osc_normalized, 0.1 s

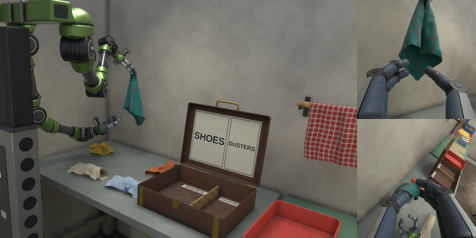R 645 -15 1360, 28 -70 -65, -73 -60 33, 0, tips 0 -3 146, 12 6 148, -12 5 147. L 574 50 1055, 82 -34 46, -38 -92 -1, 30, tips 0 25 145, 12 -24 146, -12 -22 146. Base. Camera -783 -1378 1532, 80 56 -23, 58 -81 5

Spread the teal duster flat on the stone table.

[-0.007, 0.008, -0.002, 0.000, 0.001, -0.045, 1.00, 0.000, 0.000, 0.000, 0.000, 0.000, 0.000, 0.000, 0.000, 0.000, -0.001, -0.012, 0.011, -0.006, -0.020, 0.026, 0.61, 0.000, -0.024, -0.010, 0.000, 0.018, -0.011, 0.000, 0.021, -0.010, 0.000, 0.000, 0.000]
